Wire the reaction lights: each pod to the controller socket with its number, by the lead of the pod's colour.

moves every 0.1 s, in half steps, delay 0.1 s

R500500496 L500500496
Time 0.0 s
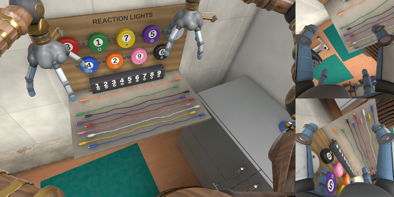C550 R548625446500600500422500437195t500390679i609500679m500609679r391500679e646567421 L418627380500600500578500563196t500610679i610500679m500390679r390500679e405571273

B497503495
B491512482
B482523464
B475533450
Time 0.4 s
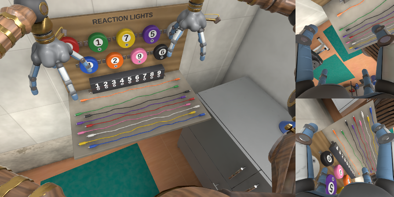C550 R554626444500600499420500440195t500390679i609500679m500609679r391500679e649567417 L421628382500600500580500560196t500610679i610500679m500390679r390500679e405571274

B470540441
B469543436
B470542437
B473537445
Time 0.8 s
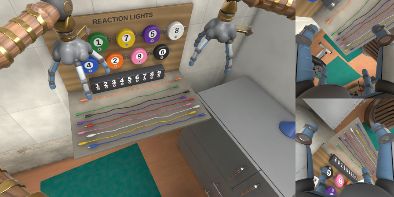C550 R581624421500600500410500456195t500390679i609500679m500609679r391500679e669567381 L439626385500600500590500544196t500610679i610500679m500390679r390500679e403571282

B479528456
B488517471
B496506488
hold
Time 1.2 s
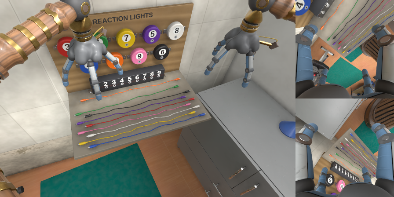C550 R595624406500600500406500466195t500390679i609500679m500609679r391500679e679567352 L450627386500600500594500534196t500610679i610500679m500390679r390500679e404571291

hold
hold
hold
hold
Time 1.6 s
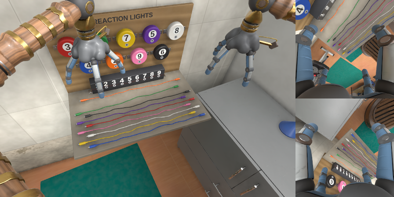C550 R596626409500600499406500466195t500390679i609500679m500609679r391500679e680568352 L451628389500600500594500534196t500610679i610500679m500390679r390500679e405571292

hold
hold
R500502500
hold
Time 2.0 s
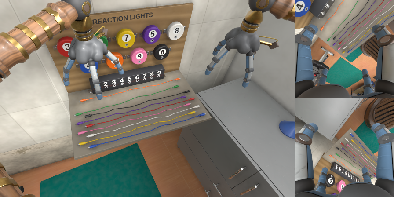C550 R595625407500600500406500466195t500390679i609500679m500609679r391500679e679567352 L450627387500600500594500534196t500610679i610500679m500390679r390500679e404571291

R499502498 L499502498
R498500497 Li507500497r493500497
Li520500491r481500491
Li525500487r475500487
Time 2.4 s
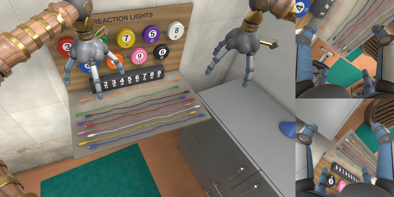C550 R595625407500600500406500466195t500390679i609500679m500609679r391500679e680567352 L451627387500600500594500534196t500610679i613500677m500390679r387500677e404571291

L498500497i522500487r478500487
Li516500489r484500489
Li512500490r488500491
hold
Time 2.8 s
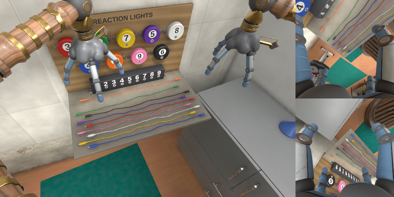C550 R595625407500600500406500466195t500390679i609500679m500609679r391500679e679567352 L450627387500600500594500534196t500610679i641500662m500390679r360500662e404571291

Lr496500496
Rt500503500i497500500m500497500r503500500 L498502497t500497500m500503500
R492500495501498502500t500509500i491500500m500491500r509500500 L496504498500502500500t500491500m500509500r499500499
R484502493502494503500t500512500i488500500m500488500r512500500 L495508499500506500500t500488500m500512500
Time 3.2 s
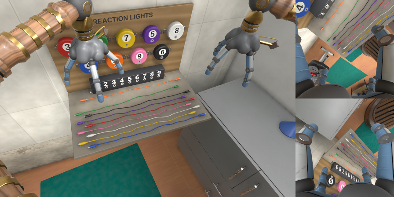C550 R595625407500600500406500466195t500392679i607500679m500607679r393500679e679567352 L450627387500600500594500534196t500608679i645500657m500393679r355500658e404571291

R475504489502488508500t500510500i489500500m500489500r511500500 L490512499500510500500t500490500m500511500
R466506485503486510500t500507500i489500500m500489500r511500500 L488516500500514500500t500493500m500511500
R463508485503484510500t500505500i489500500m500489500r511500500 L487518501500516500500t500495500m500511500
R460508484504482511500t500505500i489500500m500489500r511500500 L487518501502516499500t500495500m500511500
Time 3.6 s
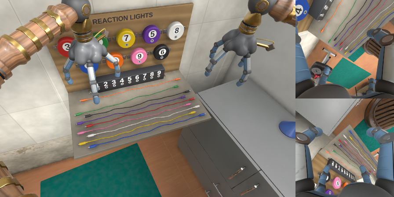C550 R589626405494600502410495458167t500406679i592500679m500592679r408500679e679570352 L449630388500600500597500526168t500595679i646500657m500408679r354500657e404573291

R460506484504482511500t500506500i489500500m500489500r511500500e514532492 L487518501502516499500t500494500m500511500
R462506483504482511500t500508500i489500500m500489500r511500500e513528490 L487518501500518500500t500493500m500511500
R463506485504484511500t500508500i489500500m500489500r511500500e514532489 L487518501500518500500t500492500m500511500e516500523
R461508486505484513500t500509500i489500500m500489500r511500500e514540492 L487518501500516500500t500492500m500511500
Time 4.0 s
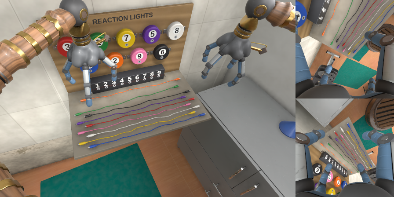C550 R582627403487599504416491447148t500412679i580500679m500580679r420500679e679575353 L446633389500600500599500514149t500588679i646500657m500419679r354500657e403575291

R461506486507482512500t500509500i489500500m500489500r511500500e514536492 L488514503501516502500t500492500m500512500
R462510483506484510500t500509500i488500500m500488500r512500500e513536490 L487522501500516500500t500492500m500512500
R460508484506484510500t500509500i488500500m500488500r512500500e513538490 L487520501500516500500t500492500m500512500
R461506486507482512500t500509500i488500500m500488500r512500500e510536489 L485516502500516500500t500492500m500512500
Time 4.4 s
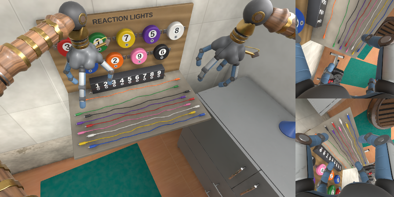C550 R572629400477597506426486435120t500425679i565500679m500565679r435500679e679580354 L443637390500600500600500500122t500576679i646500657m500435679r354500657e403577291

R463508485507484512500t500511500i487500500m500487500r513500500 L487518501500516500500t500491500m500512500e515506517
R462508483509484511500t500512500i487500500m500487500r513500500e512538488 L487518501502516499500t500489500m500513500
R460508484509484511500t500512500i487500500m500487500r513500500e510534489 L487518501502516499500t500488500m500513496
R459504485509484511500t500513500i487500500m500487500r513500500 L486514504501516502500t500488500m500513491
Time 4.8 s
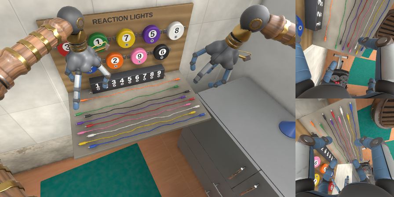C550 R564630398468594508436485425091t500439679i550500679m500550679r450500679e678587354 L441641391500600500599500487095t500564679i646500657m500450679r354500657e403579291

R462510483509484511500t500513499i494500499m500494499r506500499 L487520501500518500500t500487500m500511489
R461508486509484511500t500513499i494500499m500494499r506500499 L488518503500518500500t500487499m500511488
R461508486511484510500t500513500i496500500m500496500r504500500 L487518501500516500500t500487493m500510492
R460508484511484510500t500503499i493500498m500493498r507500498 L487518501500516500500t500487488m500504495
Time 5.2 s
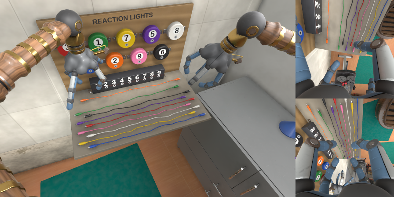C550 R555632395459591510447485416065t500456679i540500679m500540679r460500679e676592355 L438645392500600500597500474063t500548679i646500657m500466666r354500657e403581291

R462508483511486510500t500512495i478500491m500478491r522500491 L487518501501516502500t500489487m500502498
R463508485511486510500t500503500i500500501m500500501r500500501e512530486 L487518501501516502500t500489491m500502500
R461508486511484510500t500508498i493500497m500493497r507500497e511532487 L487518501500516500500t500493498i500500501m500505498r501500501
R461506486511484510500t500496502i511500504m500511504r489500504 L487518501502516499500t500494500i498500503m500514492r506500505
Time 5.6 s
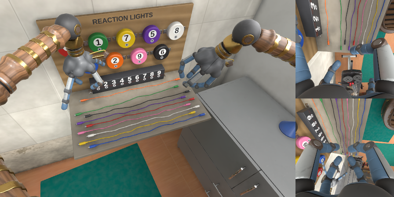C550 R548633393453587512457488411042t500465676i527500674m500527674r473500674e674597355 L436648393499600500593500464045t500534665i646500657m500469663r354500657e403583291

R460506484513486511500t500498501 L488518503502516499500t500504501i500500501m500501500r500500501
R460508484513486511500t500497502i508500503m500508503r492500503 L487518501500516500500t500502498r499500499
R462508483512486509500 L487518501500516500500t500500498
R463508485512486509500t500500501 L487518501500516500500t500497498m500497502
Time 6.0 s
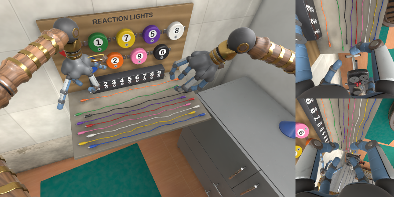C550 R538635390444582514470495405054t500463678i537500678m500537678r463500678e672604356 L433652394500600500587500451040t500532664i645500659m500473662r355500658e403585291

R460510484513486511500 L487518501500518500500t500497499m500501500
R460508484513486511500 L488518503500518500500i502500498m500499501e515494521
R461508486513488511500e507530484 L486518504501516502500m500499500e513496518
R461508486515488510500e507528484 L485516502501516502500e513502518
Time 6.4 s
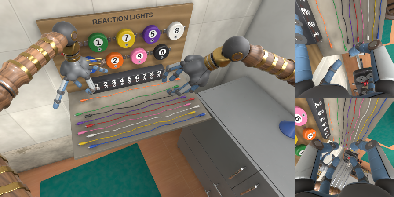C550 R531636388438577515479502402054t500463679i537500679m500537679r463500679e669610356 L431656395500600500581500441037t500529663i644500659m500472663r355500658e404586291

R462508483515488510500 L487516501502516499500i503500497e513504518
R461510481514488508500 L487520501500516500500
R460508484514488508500 L487518501500516500500
R461508486515488510500 L487518501500516500500
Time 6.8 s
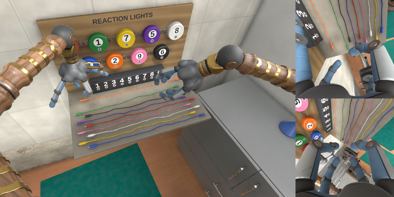C550 R521638385430570517489513401054t500463679i537500679m500537679r463500679e666615356 L427660396500600500571500430038t500529663i643500660m500471663r355500658e404588292

R461508486515488510500 L487518501500516500500
R460508484517488509500 L488518503500516500500
R460510484517490509500 L488518503502516499500
R462510483515490510500 L487518501503518501500
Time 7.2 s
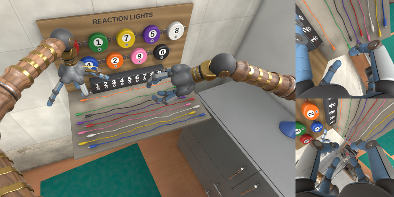C550 R513639382424563518497524403054t500463679i537500679m500537679r463500679e662621356 L425663397500600500562500422038t500529663i643500660m500471663r355500658e405590292

R462508483515490510500 L487518501501518502500
R460508484517490509500 L487518501500516500500
R460510484518490508500 L488518503500516500500
R461510486518490510500 L488518503500516500500e516496523
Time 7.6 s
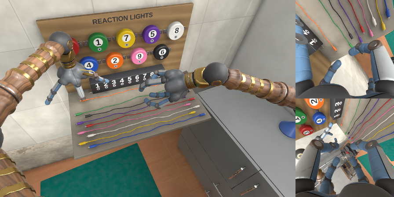C550 R504641379419556519503536407054t500463679i537500679m500537679r463500679e658627355 L422667398500600500551500414038t500529663i643500660m500471663r355500658e405592293

R460510484518492510500 L488518503500516500500
R462508483517492509500 L487516501500516500500
R462508483518492508500 L485518502500516500500
R461510486518492508500 L485524506501514502500
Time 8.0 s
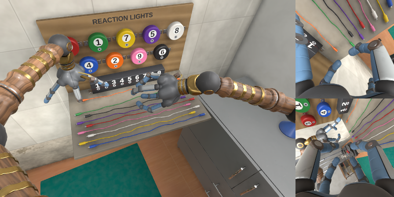C550 R496642377414547520506548413054t500463679i537500679m500537679r463500679e654634354 L420671399500600500540500408038t500529663i643500660m500471663r355500658e406593294

R460510484517492509500 L486534515501510502500
R460508484517494509500 L486544523502506499500
R461508486518494508500 L486554532
R464508486518494508500 L485560534
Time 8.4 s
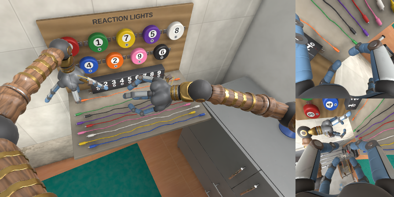C550 R487644374411540521508560420054t500463679i537500679m500537679r463500679e649640353 L417679403501600500533500406038t500529663i643500660m500471663r355500658e410597297

R475506489513496506500 L486560536e559518556
R485504490508498505500 L487552533501500502500
L491538524
R497502495 L495524515
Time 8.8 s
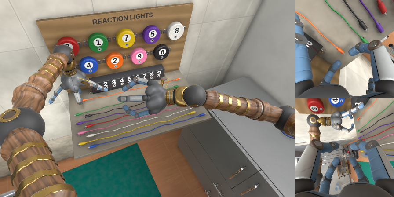C550 R483644373409534522507567426054t500463679i537500679m500537679r463500679e645644351 L414691411501600499533499406038t500529663i643500660m500471663r355500658e420602307

L496510505
hold
hold
hold
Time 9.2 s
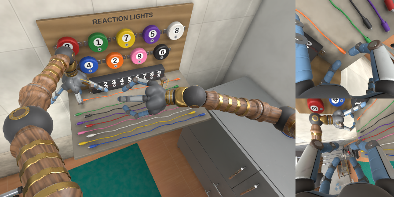C550 R483644373409534522507567426054t500463679i537500679m500537679r463500679e645645351 L414693413500600500533500406038t500529663i643500660m500471663r355500658e424604310

hold
hold
R497500495 L497502495
R494500494
hold
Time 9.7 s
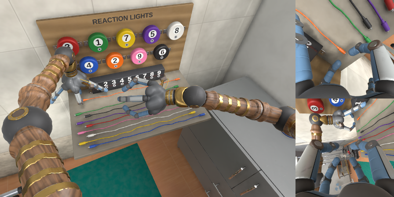C550 R482644373409534522507567426054t500463679i537500679m500537679r463500679e645645351 L413693412500600500533500406038t500529663i643500660m500471663r355500658e423604309

R498502497
hold
Li503500497
L499502498t500495500m500505500
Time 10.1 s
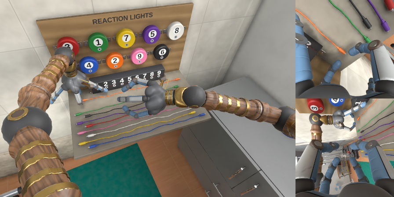C550 R482644373409534522507567426054t500463679i537500679m500537679r463500679e645645351 L413693412500600500533500406038t500529663i643500660m500471663r355500658e423604309

L497508499
L497516502t500495500i503500497m500505500
L496526505t500495500m500505500
L497532507t500500499m500501500
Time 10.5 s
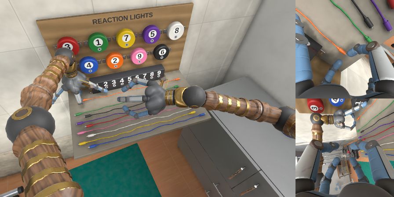C550 R482644373409534522507567426054t500463679i537500679m500537679r463500679e644645351 L413695413500600500533500406029t500524663i643500661m500476663r355500658e425605310

L498536504t500495497i502500498m500508495r503500503
L497532502t500498500i504500496m500502500r499500500
L497526499t500497499i503500498m500506497r502500501
L499518498t500493496i499500500m500511493r504500503
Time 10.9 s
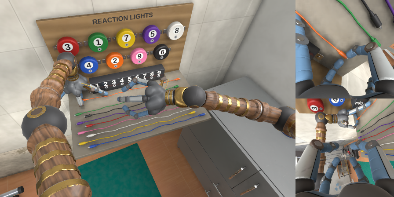C550 R482644373409534522507567426054t500463679i537500679m500537679r463500679e645645351 L412702415500600500533500406019t500519661i642500662m500481661r355500658e431608314

L499510498t500499500i503500497m500502500r499500499
Lt500502503i504500497m500495504
Lt500505504i504500497m500492506r491500492
L500502496t500503502m500495503r495500496
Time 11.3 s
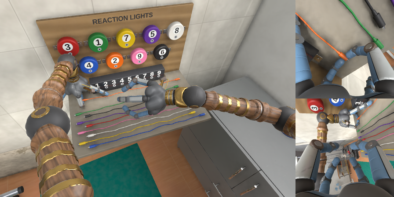C550 R482644373409534522507567426054t500463679i537500679m500537679r463500679e644645351 L412704415500600500533500406015t500518661i646500658m500483661r358500661e433610314

Lr496500496
Lr498500498
Lt500496501m500504501
hold
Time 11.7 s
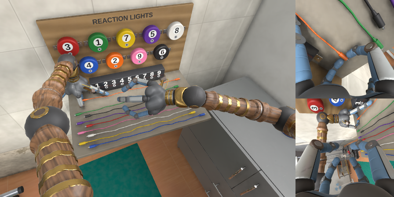C550 R482644373409534522507567426054t500463679i537500679m500537679r463500679e644645351 L412704415500600500533500406019t500519662i646500657m500481662r354500658e432610314

Lt500496501
Lt500495500m500505500
Lt500495500m500505500
Lt500499499i499500500m500502498r501500501
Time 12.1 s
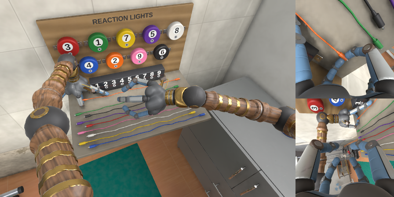C550 R482644373409534522507567426054t500463679i537500679m500537679r463500679e644645351 L412704415500600500533500406009t500514663i646500657m500485663r354500657e432610314

Lt500497496i497500503m500506494r505500504
Lt500494494i493500506m500511491r507500506
L501502497i492500506r508500506
L499496498i490500508r508500506
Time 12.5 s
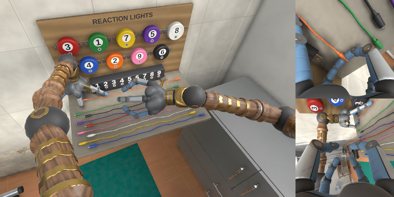C550 R482644373409534522507567426054t500463679i537500679m500537679r463500679e644645351 L412704415500600500533500406007t500513661i643500661m500486661r359500662e432610314

L497484495i490500508r508500506
L499470491i492500506r508500505
L503452486r508500505e473468490
L508438482500502500500i498500501r508500505e466460485
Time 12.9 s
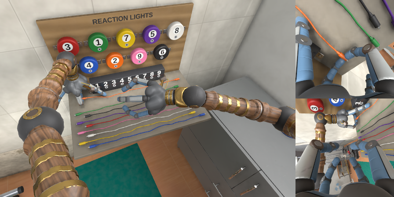C550 R482644373409534522507567426054t500463679i537500679m500537679r463500679e645645351 L413699414500600500533500406007t500513662i631500670m500487661r369500669e429608312

L518428471499508498500i499500501r508500505e458460476
L532426460499516494500i498500501r509500505e455464471
L541424452498522492500i497500502r508500504e458464469
L548426448498524489500e463468469
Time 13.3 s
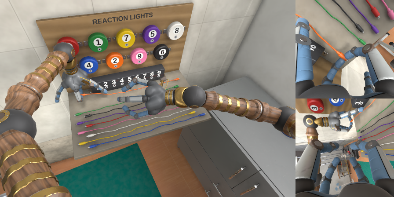C550 R482644373408534522507567426054t500463679i537500679m500537679r463500679e645645351 L418683407501600500525500403007t500513662i628500671m500487661r379500675e416600304

L553428445497526488500i497500502r504500502e469468472
L552428443497528488500i499500501r503500501
L552426443498526489500
L553426445500526488500i501500499
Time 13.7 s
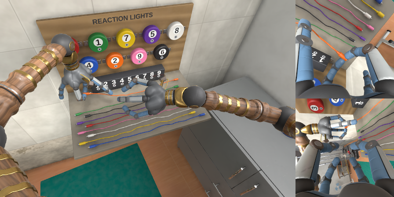C550 R482644373408534522507567426054t500463679i537500679m500537679r463500679e645645351 L428669397507600499508498400007t500513662i626500673m500487661r383500677e406594293

L553442448499528487500i502500498e488480484
L551470449499528487500e493488492
L545506459500524488500i498500501e500510500
L537536469499520491500i494500503
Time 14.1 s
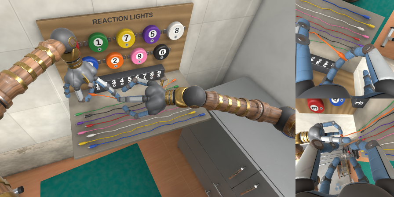C550 R482645372409534522507567426054t500463679i537500679m500537679r463500679e645645351 L442657385514599497486499401007t500513662i628500671m500487661r385500677e400590285

L525540480500516493500
L512526488500508496500
L505512492i495500502
L500504496499500498500
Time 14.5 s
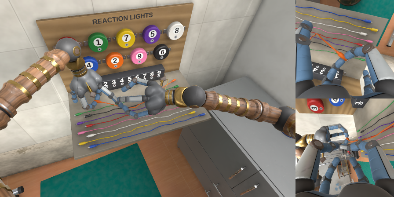C550 R482644373409534522507567426054t500463679i537500679m500537679r463500679e644645351 L447664381518598496477500403007t500513662i621500675m500487661r385500677e399596283

Li495500502
hold
L499500498
hold
R493502497
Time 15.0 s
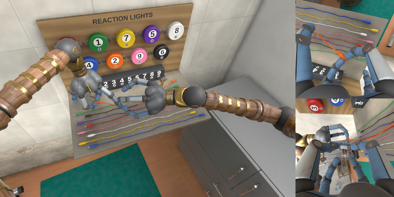C550 R482644373409534522507567426054t500463679i537500679m500537679r463500679e645645351 L447664381518598495477500403007t500513662i616500677m500487661r385500677e400597283

R481506500
R463514504t500504500i497500500m500497500r503500500
R436522510t500509500i492500500m500492500r508500500
R419526516t500512500i489500500m500489500r511500500
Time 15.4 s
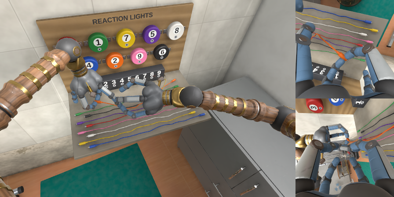C550 R478646373409534522507567426053t500464679i537500679m500537679r463500679e641645352 L447664381518598495477500403007t500513662i616500677m500487661r385500677e400597283

R417530517500500500500t500506500i489500500m500489500r511500500e443506510
R427534513t500506500i495500500m500495500r505500500e452508505
R447534508t500502500i499500500m500499500r501500500e471510499
R465536504t500505498i495500498m500495498r505500498e487512494
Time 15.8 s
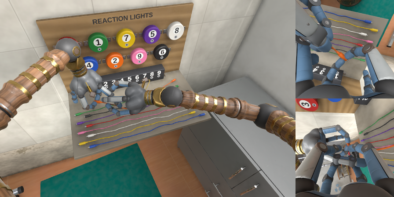C550 R461652377409535521508566425032t500474679i526500679m500526679r474500679e625647356 L447664381519598495477500403007t500513662i616500677m500487661r385500677e400596283

R478532502t500501500i498500500m500498500r502500500e499512491
R484528500t500503498i496500498m500496498r504500498e504510491
R490520499t500505498i493500497m500493497r507500497e510506494
R495512499t500499501i500500501m500500501r500500501e514502496
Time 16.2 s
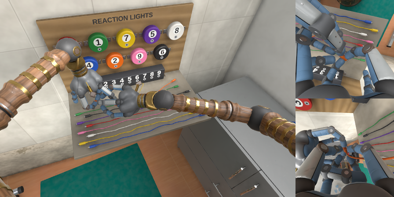C550 R456659379408534521507566426026t500478678i523500678m500523678r477500678e620650354 L447664381518598495477500403007t500513662i616500677m500487661r385500677e400596283

Re516498500
hold
Rt500503500i498500500m500498500r502500500
Rt500505500i495500500m500495500r505500500
